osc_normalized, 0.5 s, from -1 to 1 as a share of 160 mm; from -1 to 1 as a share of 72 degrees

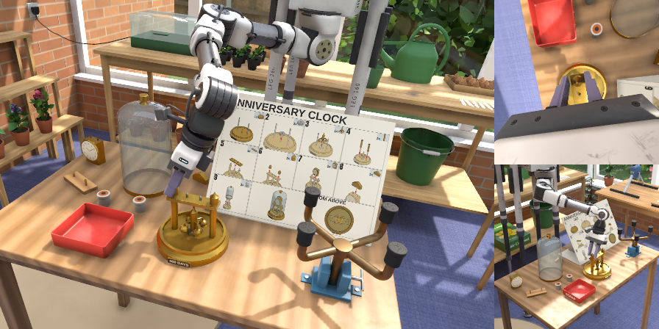R 864 -123 140, 8 -37 -93, -97 -23 0, 29. Base. Camera 1404 226 567, -82 -29 -50, -38 92 9

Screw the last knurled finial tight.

[-0.001, 0.001, -0.003, 0.232, 0.055, -0.001, 0.48, 0.000, 0.000, 0.000]
